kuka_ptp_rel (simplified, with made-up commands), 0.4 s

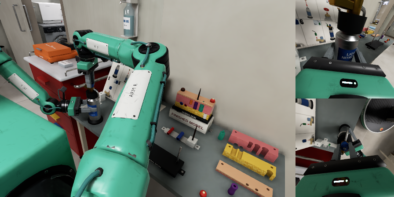R joints 107 -12 -95 67 -71 88 149, 535 219 227, 0 1 -100, -94 -34 0, 25. L joints -65 125 17 122 -83 -49 -16, 538 216 96, 66 -75 -8, -75 -66 0, 60. Torso joints 546. Base. Camera 49 -330 591, 76 37 -53, 47 -88 7

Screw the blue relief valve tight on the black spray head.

R: PTP_REL {A1 0.45, A2 -0.01, A3 -0.50, A4 0.15, A5 0.59, A6 -0.43, A7 7.86}
R: GRIP(0.0)
L: PTP_REL {A1 0.08, A2 -0.03, A3 -0.03, A4 0.04, A5 0.00, A6 0.04, A7 0.01}
L: GRIP(50.7)
